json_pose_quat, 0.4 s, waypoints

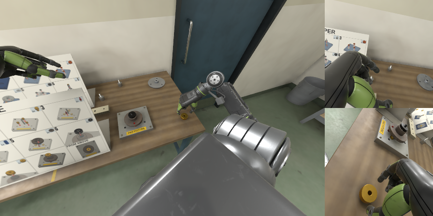R 281 -369 945, 0 1 -100, 50 87 1, 34, tips 15 13 124, 15 81 125, 6 44 74, -10 40 66, -21 39 60. L 524 14 1235, 0 -73 -69, -100 -1 0, 40, tips 15 -9 124, 15 -85 125, 6 -43 74, -10 -40 66, -22 -39 59. Base. Head -39 51. Camera 82 -49 1421, 49 -39 -78, -63 -78 0
{"right": {"position": [0.281, -0.369, 0.945], "rotation": [0.000, 0.258, 0.966, 0.003], "gripper": 0.034, "thumb": [0.015, 0.013, 0.124], "index": [0.015, 0.081, 0.125], "middle": [0.006, 0.044, 0.074], "ring": [-0.010, 0.040, 0.066], "little": [-0.021, 0.039, 0.060]}, "left": {"position": [0.524, 0.014, 1.235], "rotation": [0.281, 0.652, -0.647, 0.280], "gripper": 0.040, "thumb": [0.015, -0.009, 0.124], "index": [0.015, -0.085, 0.125], "middle": [0.006, -0.043, 0.074], "ring": [-0.010, -0.040, 0.066], "little": [-0.022, -0.039, 0.059]}, "base": [0.000, 0.000, 0.000], "head": [-0.676, 0.887]}

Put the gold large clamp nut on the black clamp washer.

{"right": {"position": [0.280, -0.367, 0.920], "gripper": 0.035, "index": [0.015, 0.082, 0.125]}, "left": {"position": [0.523, 0.014, 1.236], "thumb": [0.015, -0.010, 0.124], "middle": [0.006, -0.044, 0.073], "little": [-0.021, -0.040, 0.059]}, "head": [-0.674, 0.886]}
